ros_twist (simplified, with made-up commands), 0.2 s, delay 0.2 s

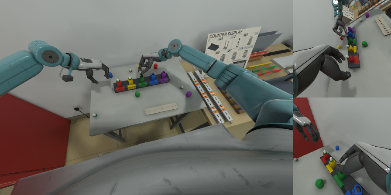R 554 -91 122, -35 62 -70, 87 50 0, 3, tips 16 33 124, 16 57 125, 6 45 63. L 522 130 153, 0 0 -100, -50 86 0, 44, tips 15 -17 124, 24 -76 126, 6 -76 125. Base. Camera 131 -16 551, 48 -12 -87, -25 -97 0

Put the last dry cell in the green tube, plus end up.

right_twist: {linear: {x: 0.008, y: -0.018, z: -0.034}, angular: {x: 0.47, y: 0.27, z: 0.00}}
right_gripper: {position: 0.000}
right_thumb: {thumb_x: 0.000, thumb_y: 0.000, thumb_z: 0.000}
right_index: {index_x: 0.000, index_y: 0.000, index_z: 0.000}
right_middle: {middle_x: 0.000, middle_y: 0.000, middle_z: 0.000}
left_twist: {linear: {x: 0.000, y: 0.000, z: 0.000}, angular: {x: 0.00, y: 0.00, z: 0.00}}
left_gripper: {position: 0.043}
left_thumb: {thumb_x: 0.000, thumb_y: 0.000, thumb_z: 0.000}
left_index: {index_x: 0.000, index_y: 0.000, index_z: 0.000}
left_middle: {middle_x: 0.000, middle_y: 0.000, middle_z: 0.000}
cmd_vel: {linear: {x: 0.000, y: 0.000}, angular: {z: 0.00}}
